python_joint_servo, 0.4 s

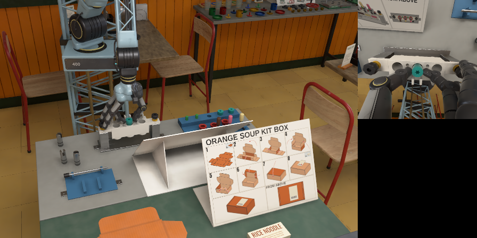R joints -42 27 -21 130 18 26 82, 499 191 923, 0 -2 -100, 25 -97 2, 24, tips 0 -25 176, 30 107 170, 0 23 178, -30 107 170. Torso joints 527. Base. Camera 1815 248 1786, -83 10 -55, 9 99 3
arm.servo_j([-0.737, 0.463, -0.362, 2.274, 0.319, 0.461, 1.437])
arm.gripper.move(0.024)
arm.move_thumb(0.000, -0.025, 0.176)
arm.move_index(0.030, 0.107, 0.170)
arm.move_middle(0.000, 0.023, 0.178)
arm.move_ring(-0.030, 0.107, 0.170)
torso.move(0.527)
base.move(0.000, 0.000, 0.000)

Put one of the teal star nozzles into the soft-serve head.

arm.servo_j([-0.735, 0.466, -0.359, 2.274, 0.321, 0.460, 1.434])
arm.gripper.move(0.009)
arm.move_thumb(0.000, -0.021, 0.175)
arm.move_index(0.030, 0.106, 0.171)
arm.move_middle(0.000, 0.015, 0.175)
arm.move_ring(-0.030, 0.106, 0.171)
